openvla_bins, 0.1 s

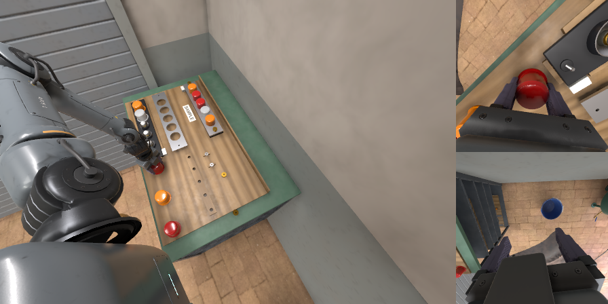R 358 473 384, 0 48 87, 57 72 -40, 94. L -362 73 866, 0 48 88, 42 -80 44, 56. Base. Head 55 61. Camera 831, 0 -48 -87

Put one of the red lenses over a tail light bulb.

128 128 128 128 128 128 255 128 125 123 128 128 128 136 128 128 128 128 128
